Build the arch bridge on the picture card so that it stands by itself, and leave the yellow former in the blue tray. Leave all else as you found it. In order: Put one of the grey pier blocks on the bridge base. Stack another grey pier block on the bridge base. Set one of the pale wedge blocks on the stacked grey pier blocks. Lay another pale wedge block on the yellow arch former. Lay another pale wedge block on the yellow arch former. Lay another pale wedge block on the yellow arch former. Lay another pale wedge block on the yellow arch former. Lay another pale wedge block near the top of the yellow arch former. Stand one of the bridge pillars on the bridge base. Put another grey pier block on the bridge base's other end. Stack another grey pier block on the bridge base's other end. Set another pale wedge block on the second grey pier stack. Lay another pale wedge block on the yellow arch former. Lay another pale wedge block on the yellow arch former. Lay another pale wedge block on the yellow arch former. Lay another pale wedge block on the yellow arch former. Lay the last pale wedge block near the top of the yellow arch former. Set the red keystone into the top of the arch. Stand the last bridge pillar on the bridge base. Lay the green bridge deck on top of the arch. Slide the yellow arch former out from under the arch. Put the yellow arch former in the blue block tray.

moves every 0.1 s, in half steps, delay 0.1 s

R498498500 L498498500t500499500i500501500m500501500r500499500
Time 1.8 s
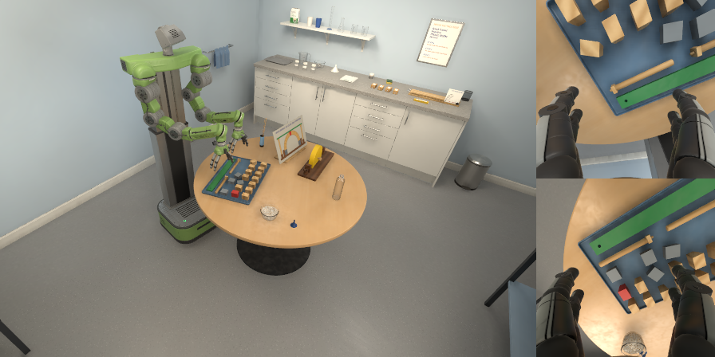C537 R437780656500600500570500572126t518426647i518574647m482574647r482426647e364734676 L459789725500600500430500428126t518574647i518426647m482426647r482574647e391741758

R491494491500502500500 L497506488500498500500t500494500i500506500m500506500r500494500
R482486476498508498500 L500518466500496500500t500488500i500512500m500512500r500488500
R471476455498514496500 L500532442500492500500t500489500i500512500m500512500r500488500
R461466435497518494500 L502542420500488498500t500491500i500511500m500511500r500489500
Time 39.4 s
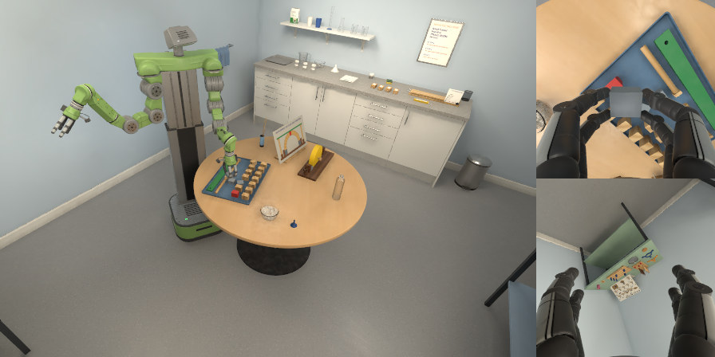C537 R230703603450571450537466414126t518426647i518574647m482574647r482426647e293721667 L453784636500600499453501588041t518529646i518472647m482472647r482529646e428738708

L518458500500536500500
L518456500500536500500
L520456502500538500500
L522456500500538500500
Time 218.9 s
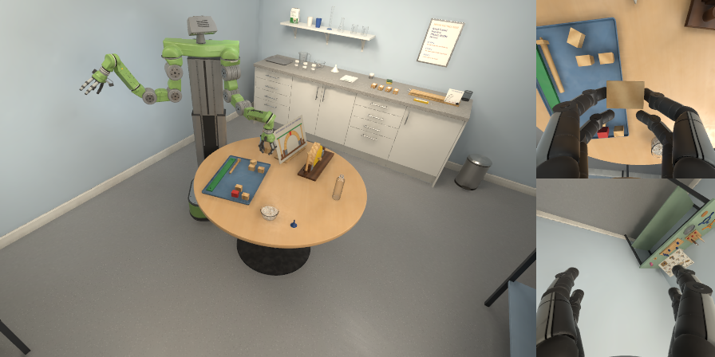C537 R223690717436571470505466406126t518426647i518574647m482574647r482426647e303708755 L516769687500600500591500459041t518528647i518470647m482476646r482524646e471718749

Li500510498m500504499 B459553526
Lt500494498i500508498m500499500r500501500 B459553526
Lt500495499i500507499m500497501r500503501 B460552525
Lt500496499i500506499m500496501r500504501 B463548524
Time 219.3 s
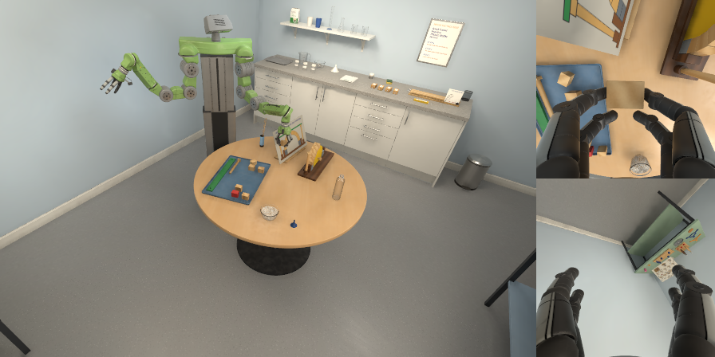C537 R250690723439571466513466407126t518426647i518574647m482574647r482426647e327708767 L545769716500600500594500466040t518527647i518471647m482481645r482520645e495718774

Lt500497500i500505499m500496501r500504501 B467544521
Li500505499 B472538518
B477530514
B484521511
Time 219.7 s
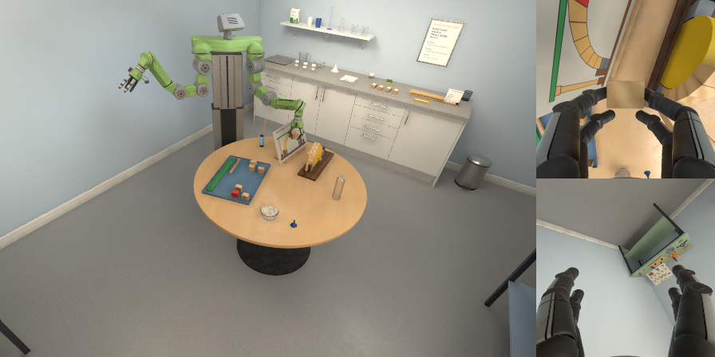C537 R274689731441571461519465408126t518426647i518574647m482574647r482426647e346708779 L568769742500600499596500472041t518528647i518471647m482476646r482524646e514718796

Li500504499m500499500r500501500 B491512506
Lt500497499m500498500 B497506503
Lr500501500 B500508503
Li500505499m500500501 B500518507
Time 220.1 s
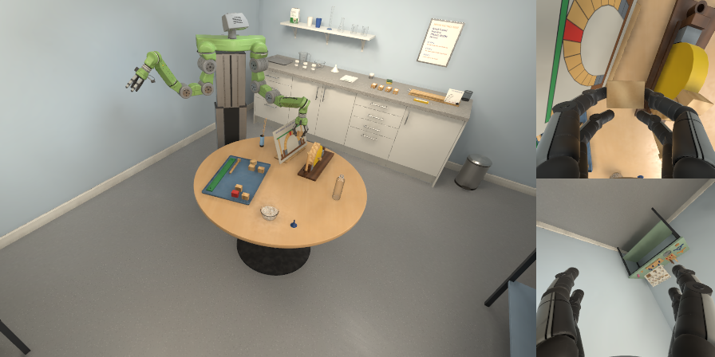C537 R280689734442571460520465408126t518426647i518574647m482574647r482426647e353708783 L574769751500600499597500474042t518528647i518470647m482475646r482525646e519718804

Lt500494498i500508498m500504499r500497499 B500529511
Lt500491498i500513497m500509498r500492498 B500539515
B500547518
Lt500492498i500512497m500504499r500495499 B499554521
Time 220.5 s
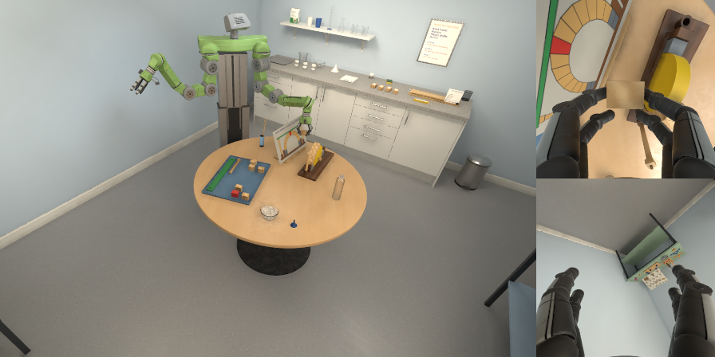C537 R292691730443571459523466409126t518426647i518574647m482574647r482426647e365708783 L586769757501600500597499477041t518527647i518471647m482478645r482522645e532718809

Lt500494498i500509498m500499500r500501500 B499559523
Lt500495499i500508499m500496501r500504501 B499561524
Lt500496499i500506499m500495501r500505501 B499562524
Lt500497499i500505499m500495501r500504501 B499561524
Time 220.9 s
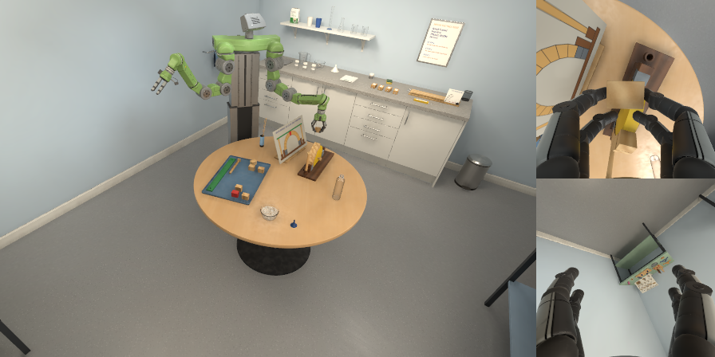C537 R325690729446571455529466411126t518426647i518574647m482574647r482426647e393708785 L616769774500600500599500484041t518527647i518471647m482481644r482520645e557718823

Lm500496501r500503501 B499560523
Li500506499m500499501 B499555522
Lt500493498i500510497m500504499r500496499 B499549519
Lt500489498i500515497m500509498r500491498 B499542516
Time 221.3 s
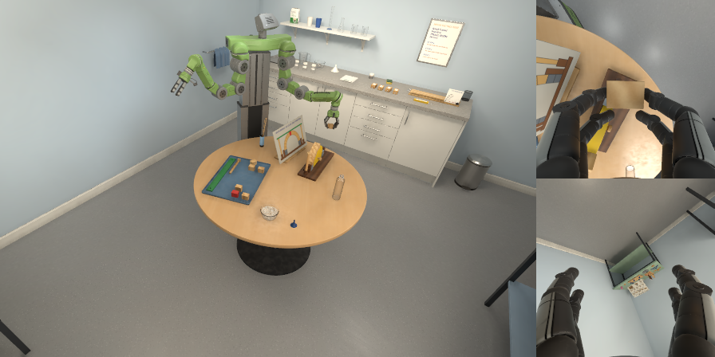C537 R358690728449571451535466413126t518426647i518574647m482574647r482426647e421708789 L645769794500600500600500491041t518528647i518471647m482476646r482524646e582718838

L492494499 B500533513
Lt500491498i500513497m500504499r500496499 B500523509
Lt500493498i500510497m500498500r500502500 B500512505
Lt500495499i500508498m500495501r500505501
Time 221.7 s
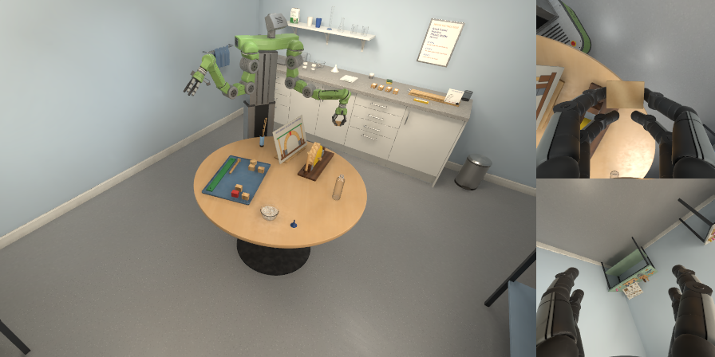C537 R377689730451571449539466414126t518426647i518574647m482574647r482426647e437708792 L661769806500600499600500495040t518527647i518471647m482484644r482516644e596718847

Lt500496499i500507499m500494502r500506502
Li500506499m500495501r500506501
Lt500497499i500505499m500496501
Li500505499r500503500
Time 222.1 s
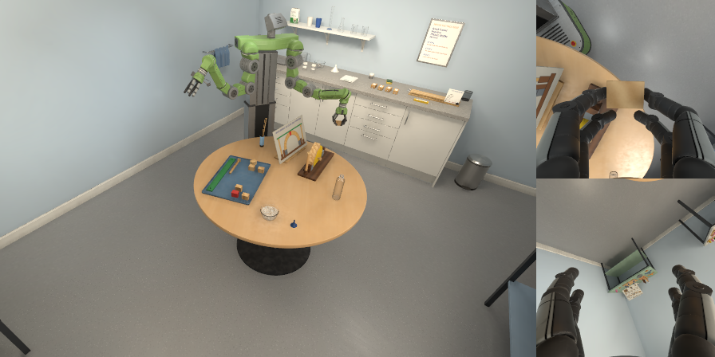C537 R376690729451571449539466414126t518426647i518574647m482574647r482426647e438708793 L661769807500600500600499495041t518528647i518470647m482478645r482521646e597718848

Lm500498500
Lt500495499i500508498m500502500r500498500
Lt500492498i500512497m500506499r500494499
Lt500491498i500513497m500508498r500493498
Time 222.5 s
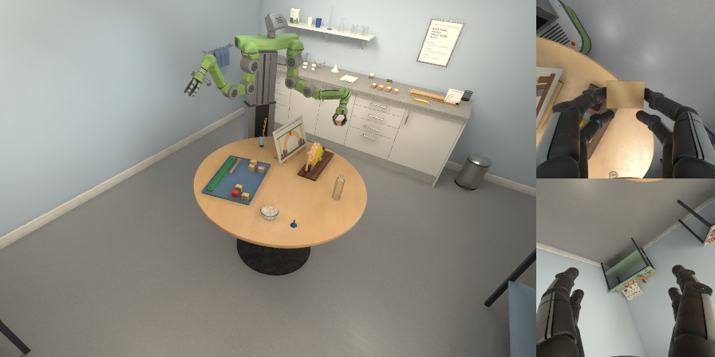C537 R377690729451571449539466415126t518426647i518574647m482574647r482426647e438708793 L662769807500600500600500495041t518528647i518471647m482476646r482524646e597718848

Lm500505499r500495499
Lt500493498i500509498m500499500r500501500
R500506504e500508500 L500508502t500495499i500507499m500496501r500504501e500508500
R502520504e500522500 L502522502t500496499i500506499m500495501r500505501e500522500
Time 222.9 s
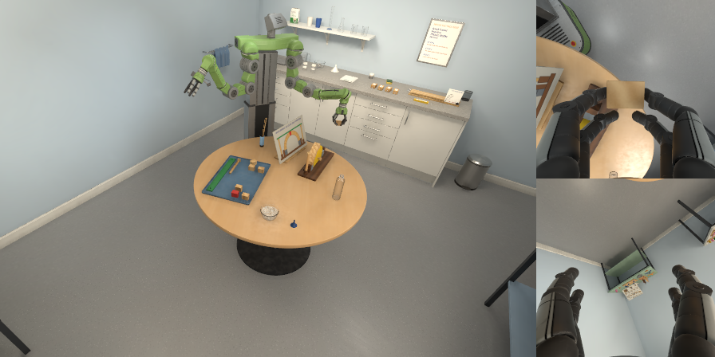C537 R377690729451571449539466415126t518426647i518574647m482574647r482426647e438708793 L661769807500600500600500495040t518527647i518471647m482482644r482518644e597718848

R502536502e502538500 L500538502i500505499m500495501r500504501e500536500
R502548502e502548500 L500548502t500497499r500504501e500544500
R500554502e502554502 L500554502i500505499m500497501e500550500
R498552502e502550500 L500550502t500495499i500508499m500501500r500499500e500550500
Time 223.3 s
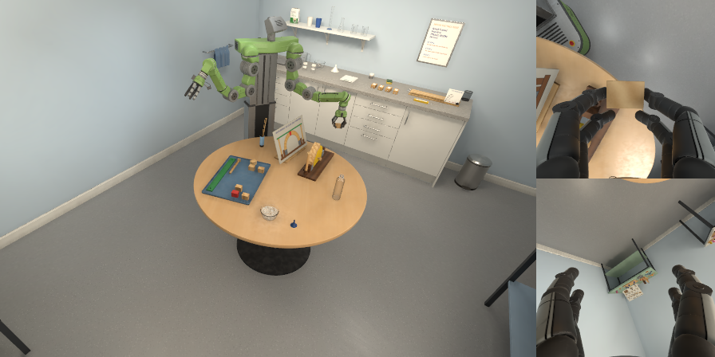C537 R377697729451571449539466415126t518426647i518574647m482574647r482426647e438716793 L661777807500600500600500495041t518528647i518470647m482477646r482523646e597725848

R500546502e500546500 L500544502t500493499i500510498m500504499r500495499e500546500
R500542504e500544498 L500542502t500491498i500513497m500508498r500492498e500544500
R500542504e500544498 L500542504i500512497m500506499r500494499e500544500
R500542504e500544500 L500542502t500493498i500510498m500501500r500499500e500544500
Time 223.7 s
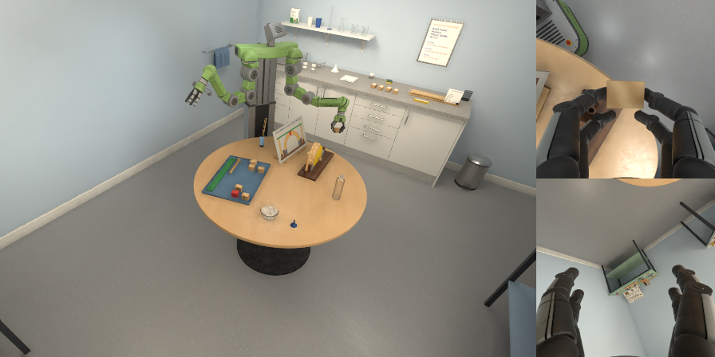C537 R377708729451571449539466415126t518426647i518574647m482574647r482426647e438726793 L661787807500600500600500495040t518527647i518471647m482479645r482520645e597735848

R500538502e500540498 L500538502t500495499i500508499m500496501r500504501e502542498
R500528502e498532496 L500526502t500496499i500506499m500495501r500505501e502536498
L500512502i500506499m500495501r500505501
Lt500497500i500505499m500496501r500504501
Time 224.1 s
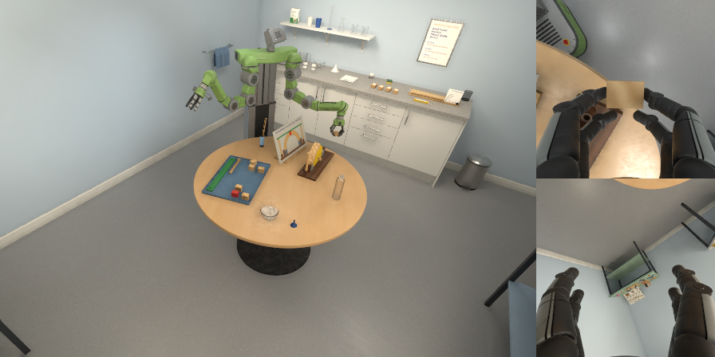C537 R377716729451571449539466415126t518426647i518574647m482574647r482426647e438734793 L661795807500600500600500495041t518527647i518470647m482479645r482521645e597744848

hold
Li500504499m500498500r500502500
Lt500497499r500502500
Lm500499500
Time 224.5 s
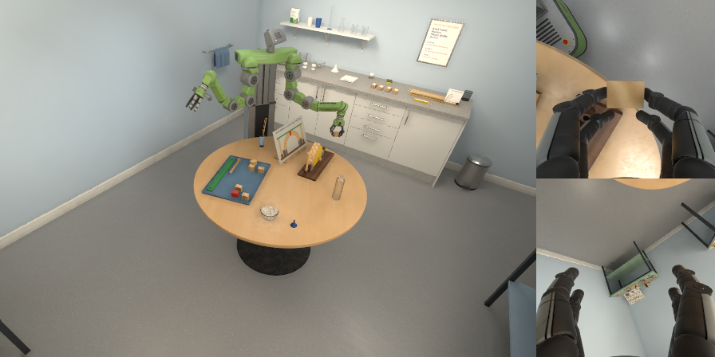C537 R377716729451571449539466415126t518426647i518574647m482574647r482426647e438735793 L661795807500600500600500495041t518528647i518470647m482475646r482524646e597745848

L494500495494502501500m500499500
R500500502 L485500488485504504500t500496499i500506499m500501500r500499500
L476500479477508508500t500493498i500510498m500505499r500495499
L469500473471510509500t500492498i500512497m500507498r500493498
